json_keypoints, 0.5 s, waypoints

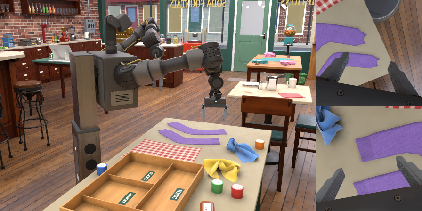R 524 -300 131, 0 0 -100, -88 48 0, 102. L 325 10 267, 0 0 -100, -4 100 0, 77. Base. Camera -427 -1655 657, 40 88 -26, 91 -41 0
{"right": {"points": [523.6, -299.8, 250.9, 577.3, -329.2, 131.1, 470.0, -271.3, 130.8]}, "left": {"points": [325.7, 9.7, 387.4, 323.4, 58.4, 267.5, 327.5, -38.6, 267.3]}, "base": [0.0, 0.0, 0.000]}

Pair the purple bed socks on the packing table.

{"right": {"points": [523.0, -299.9, 238.7, 567.3, -324.2, 118.8, 478.5, -276.3, 118.7]}, "left": {"points": [346.0, -31.3, 291.7, 342.0, 5.1, 171.7, 350.1, -67.5, 171.7]}, "base": [0.1, 0.0, 0.000]}
